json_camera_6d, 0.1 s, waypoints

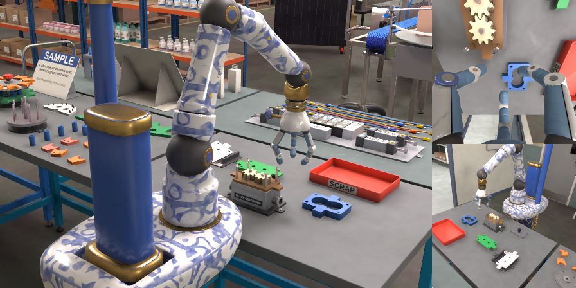R 225 40 1626, 0 93 36, 93 -13 35, 58, tips 0 -41 146, 30 17 146, -30 18 146. Base. Camera 784, 1 -93 -36
{"arm": {"position": [0.225, 0.040, 1.626], "rotation": [-0.377, -0.335, 0.864, 0.926, -0.133, 0.352], "gripper": 0.058, "thumb": [0.000, -0.041, 0.146], "index": [0.030, 0.017, 0.146], "middle": [-0.030, 0.018, 0.146]}, "base": [0.000, 0.000, 0.000]}

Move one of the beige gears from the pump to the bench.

{"arm": {"position": [0.167, 0.041, 1.634], "rotation": [-0.374, -0.338, 0.864, 0.927, -0.130, 0.351], "gripper": 0.061, "thumb": [0.000, -0.039, 0.147], "index": [0.033, 0.019, 0.146], "middle": [-0.033, 0.020, 0.147]}, "base": [0.001, -0.001, 0.000]}
